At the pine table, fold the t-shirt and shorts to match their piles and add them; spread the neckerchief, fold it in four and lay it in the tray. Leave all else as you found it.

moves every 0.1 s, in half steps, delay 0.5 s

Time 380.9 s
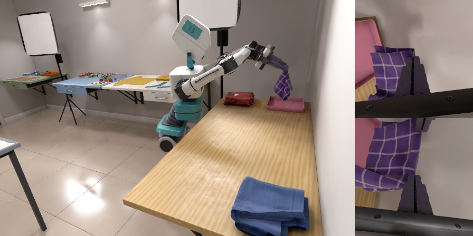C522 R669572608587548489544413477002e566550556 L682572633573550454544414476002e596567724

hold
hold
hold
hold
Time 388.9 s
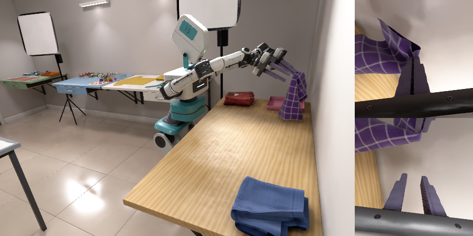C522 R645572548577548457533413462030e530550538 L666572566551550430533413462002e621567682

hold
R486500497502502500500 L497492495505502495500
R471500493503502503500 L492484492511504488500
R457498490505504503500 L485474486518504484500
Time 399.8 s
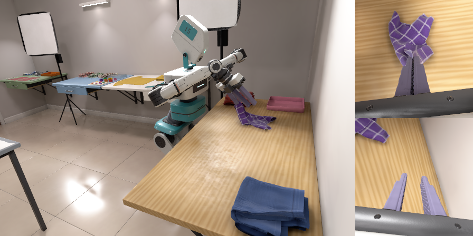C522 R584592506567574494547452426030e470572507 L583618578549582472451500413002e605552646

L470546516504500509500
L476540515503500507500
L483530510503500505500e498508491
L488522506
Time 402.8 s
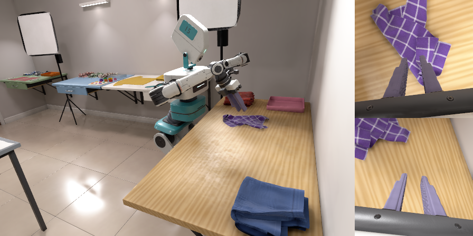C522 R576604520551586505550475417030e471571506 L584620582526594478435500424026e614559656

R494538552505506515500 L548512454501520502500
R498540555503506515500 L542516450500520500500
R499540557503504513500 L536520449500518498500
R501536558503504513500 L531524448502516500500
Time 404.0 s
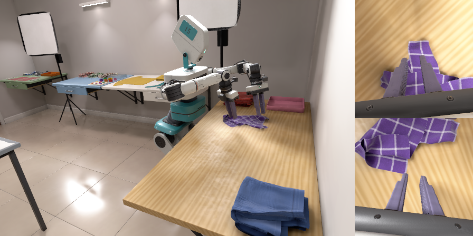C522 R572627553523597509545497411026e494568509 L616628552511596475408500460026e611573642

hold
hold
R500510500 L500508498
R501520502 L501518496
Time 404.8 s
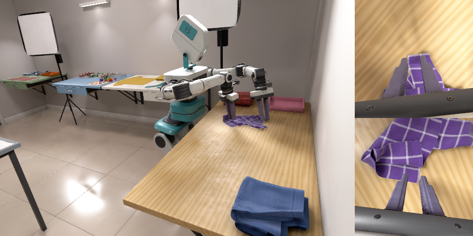C522 R573632560519598509543500410026e499569510 L618632546510596474406500465026e609576638

R502522500 L501522496
R500516500 L501514496
L500506498
R500502500
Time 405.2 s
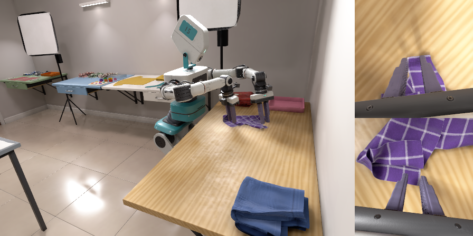C522 R574639560518598509543500410026e501572510 L618639544510596474406500465026e608579637

hold
hold
L500502500
R502504500 L500504500
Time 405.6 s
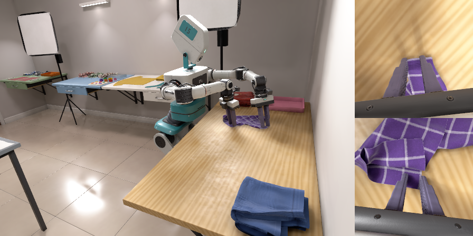C522 R574643560518598509543500410026e501573509 L618643543510596474406500465026e608581636

R502506500 L500506500
R500506500 L502506499
R500506500
L500504500
hold
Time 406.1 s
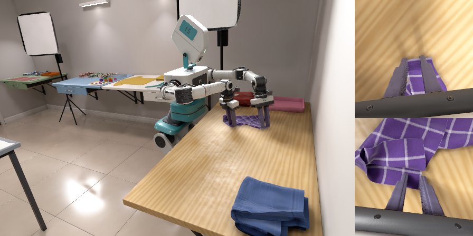C522 R574643560519598509543500410026e501574509 L618643543510596474406500465026e608581636

L500506498
R500506500500500500494 L500506498500500500494
R500506498 L502506500
R503506497500500500490 L504506501500500500490
R503506497500500500490 L506506501500500500493
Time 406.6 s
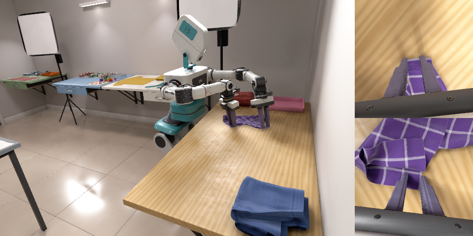C522 R574644560519598509543500410026e501574509 L618644543510596474406500465026e608582636

R501506496500500500492 L506504501502500500492
R501506496 L504506501
R501506496500500500492 L502506500500500500495
R501506496500500500495 L504506501
R501506496
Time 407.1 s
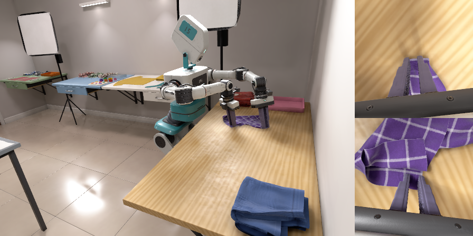C522 R574644560519598509543500410016e501574509 L618644543510596474406500465013e608582636

R501508496 L504506501
hold
L504508501
hold
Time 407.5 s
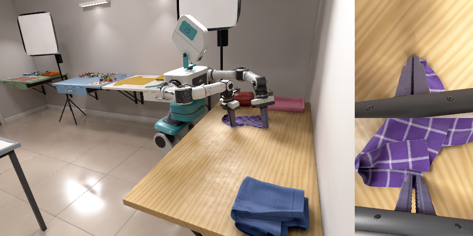C522 R575644560519598509543500410007e501574509 L619644543509596474406500465001e608582636

hold
hold
hold
R500502500
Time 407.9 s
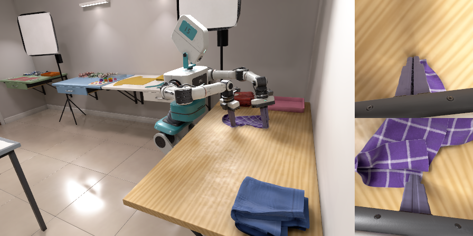C522 R575644559519598509543500410000e501574509 L619644543509596473406499466001e608582636

R500498500500500502508
R500490500
R500484500500498500528
R499486504
R498492508500500500522
R498496510
R500498508
hold
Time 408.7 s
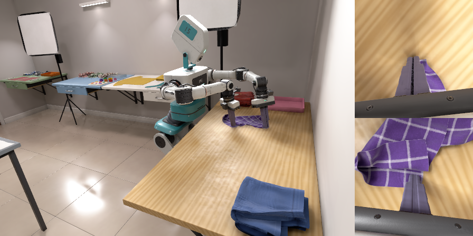C522 R575642559519598509543500410003e501573509 L619644543509596474406499465001e608582636

hold
hold
hold
hold
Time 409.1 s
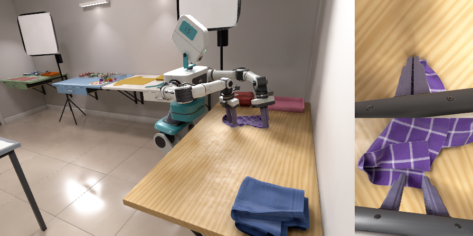C522 R574641561519598509543500410036e502573510 L619644543509596474406499465001e608582636

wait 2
R500508498
R500514498
R502514500
R502510500
R500508500
R500508500
hold
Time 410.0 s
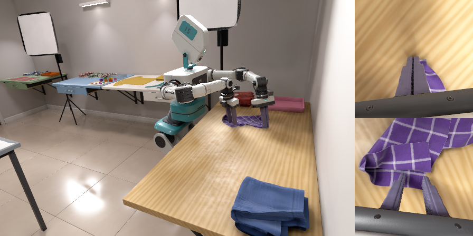C522 R574641561519598509543500410036e502573510 L619644543509596474406499465001e608582636

hold
hold
R500504498
hold
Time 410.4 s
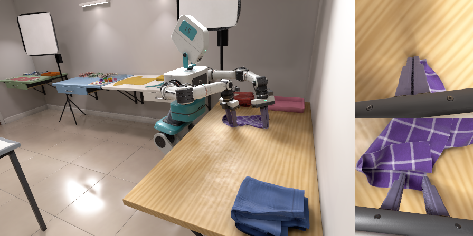C522 R574643561519598509543500410036e502574510 L619644543509596474406499465001e608582636

R500506500
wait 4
R500508500
R500508498500500502496
hold
R500506498
hold
R502508499500500500496
hold
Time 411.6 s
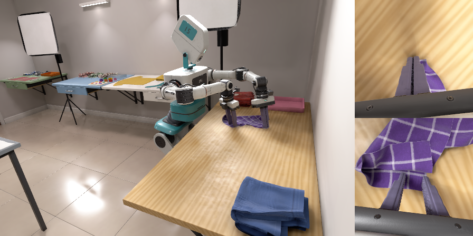C522 R574644561518598509543500410036e502574510 L619644543509596473406499465001e608582636

R500506498500500500495
hold
R500508498500500500496
R501508496
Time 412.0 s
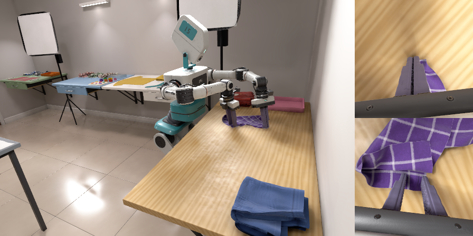C522 R575644561518598509543500410028e503574510 L619644543509596473406499465001e608582636

R501508496500500500496
hold
R501508496500500500497
hold
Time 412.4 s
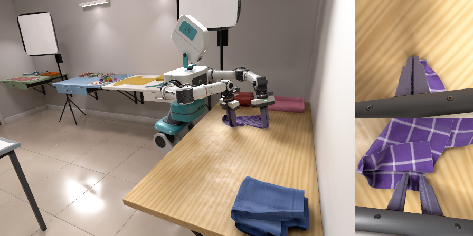C522 R575644561518598509543500410020e502574510 L619644543509596473406499465001e608582636

R500508498500500502497
hold
R500508498500500500497
hold
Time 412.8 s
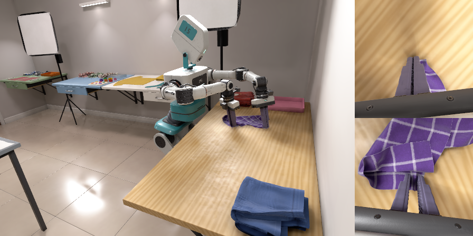C522 R575644561519598509544500410013e502574510 L619644543509596473406499465001e608582636

R501508496500500500495
hold
hold
hold
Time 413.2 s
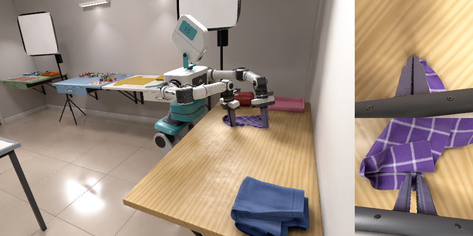C522 R575644561518598509543500410006e502574510 L619644543509596473406499465001e608582636

hold
hold
hold
R501506496
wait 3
R500492498498500500500 L504492501500494498500
R500474498499498498500 L505474503499490498500
R500452498499496494500 L507452504497486497500
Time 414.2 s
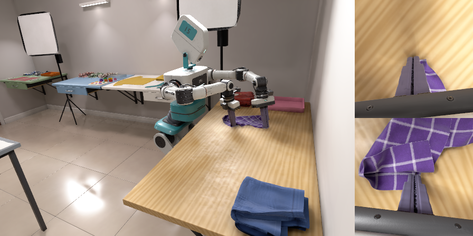C522 R575644560518598509543500410002e502574510 L619644543509596473406499465001e608582636

R501438496497496493500 L509438506497482497500
R501436494496496493500 L511436507494480499500
R502438492496496491500 L513436507492478498500
R503438488496494489500 L517438508490474498500
R506440485494494488500 L516440510490472498500
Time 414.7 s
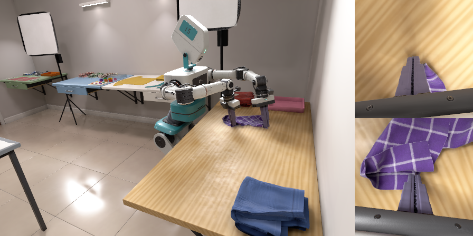C522 R575640560520598509544499410002e500572509 L620640544512596473408500461001e609579637

R506446483493494488500e479476501 L520444513490470500500
R508450481493494486500 L522450511487470501500
R511454480493494486500 L520456511485472501500
R512458476491494488500 L522458511485472501500
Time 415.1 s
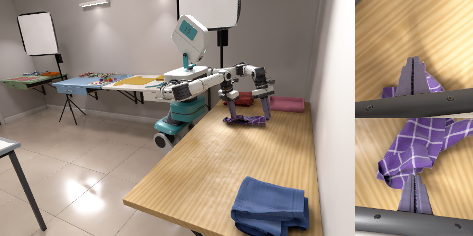C522 R575625558526596507547494412002e497568509 L623625545518594471416499446001e609571640

R512458476491494488500 L522458511485470501500
R512460476491494488500 L522460513485470503500
R514462475491494488500 L522462513485472503500
R517462473490494490500 L522462513485472503500
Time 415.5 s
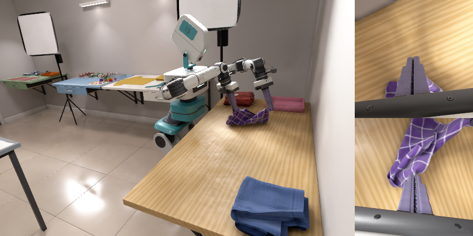C522 R577613555535593504550484415002e492564509 L627613548525591467430494429001e611566645

R517460473488494489500 L518460512487472503500
R517460473488494489500 L518458512487472503500
R517460473486494491500 L518458512485472503500
R518460473486494491500 L518462512483472502500
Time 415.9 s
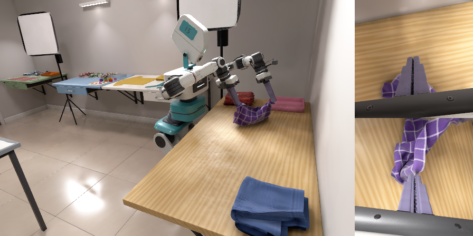C522 R579605550543590500552475418002e489563509 L631605550531588464446485417001e612563648

R520462474486494491500 L515462514483472502500
R521464472484494490500 L513462513483472502500
R523464470484494490500e499486506 L514466511481474502500
R525464471484494490500 L514466511481474502500
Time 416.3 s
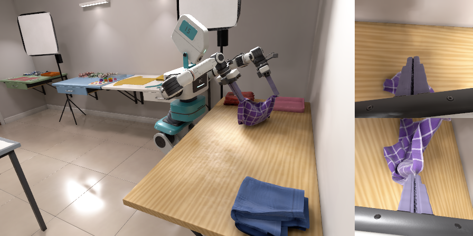C522 R583595543551586494553463424002e488561510 L636595553538584461468473409001e612559652

R525466471483496492500 L516466512481474502500
R525466471483496492500 L512468511481474502500
R528468469483494492500 L512468511481474502500
R530468470483494492500 L512466509481474504500
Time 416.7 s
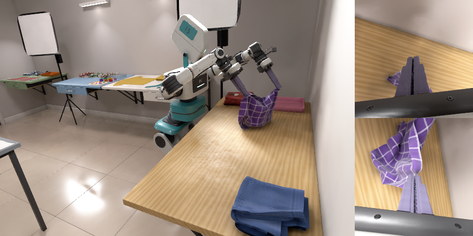C522 R588587537558581487554450432002e488558511 L640587556545579459488460409001e612556656

R531468470483496494500 L512466509481476504500
R534466469482496496500 L514468509479476503500
R536466469482496496500 L515468508478476505500
R538468468483496494500 L513468507478476505500
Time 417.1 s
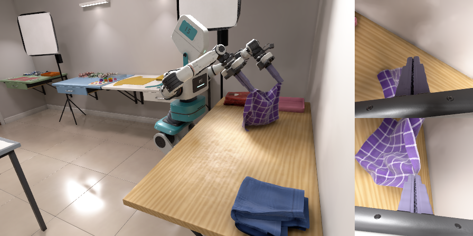C522 R593579530563575479553439441002e489557512 L643579559553574458507447416001e612554659

R541470466483496494500 L511470507478476505500
R543472467482496496500 L511470505478478505500
R543472467482496496500 L512472503479478503500
R545472467484496496500 L512472503477478503500
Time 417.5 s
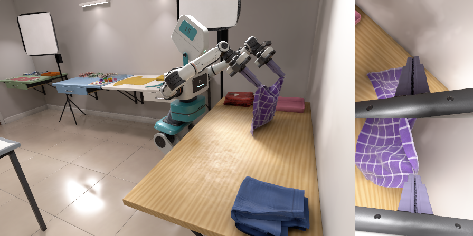C522 R601572523567569473553430451002e494555513 L646572561559569457523435428001e612552660

R542476469486496497500 L510476502479480503500
R537480474488496497500 L510480502481484502500
R527484480490498498500 L506484501485488501500
R519488488493498496500 L504488501490492500500
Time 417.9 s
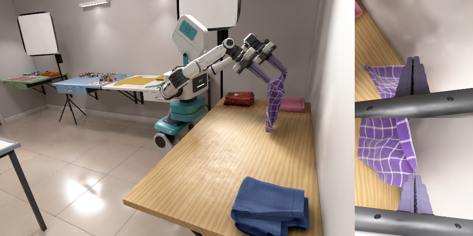C522 R610565516570563466552423463002e499553516 L648565562563564456538425446001e611551660

R510496494 L502494500496496501500
hold
hold
hold
